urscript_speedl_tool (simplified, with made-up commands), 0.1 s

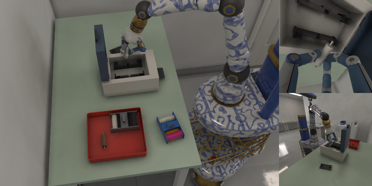R -79 982 934, -35 94 2, -94 -35 3, 11, tips 0 -19 146, 6 8 142, -6 8 142. Base. Camera 1137, -1 82 58, 100 2 0

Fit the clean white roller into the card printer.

speedl(in_tool([0.136, -0.057, 0.106, -0.18, 0.17, -0.44]), a=5)
rq_move(255)
set_thumb([0.000, 0.000, 0.000])
set_index([0.000, 0.000, 0.000])
set_middle([0.000, 0.000, 0.000])
set_base([0.000, 0.000, 0.00])
